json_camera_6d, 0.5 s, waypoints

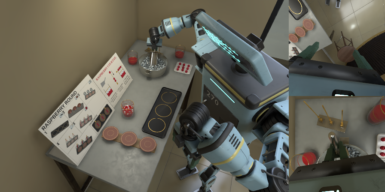R 81 -369 1686, 6 29 95, 99 11 -9, 15. L 146 203 796, -1 68 74, 43 67 -61, 110. Base. Camera 1970, 1 -68 -74
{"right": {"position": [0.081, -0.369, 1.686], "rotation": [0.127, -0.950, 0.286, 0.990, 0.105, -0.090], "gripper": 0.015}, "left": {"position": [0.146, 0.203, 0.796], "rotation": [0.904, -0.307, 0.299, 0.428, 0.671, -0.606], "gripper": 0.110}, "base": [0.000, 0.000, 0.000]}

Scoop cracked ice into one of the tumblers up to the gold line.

{"right": {"position": [0.080, -0.352, 1.695], "rotation": [0.128, -0.922, 0.366, 0.991, 0.104, -0.087], "gripper": 0.000}, "left": {"position": [0.146, 0.203, 0.796], "rotation": [0.904, -0.307, 0.299, 0.428, 0.671, -0.606], "gripper": 0.110}, "base": [0.000, 0.000, 0.000]}
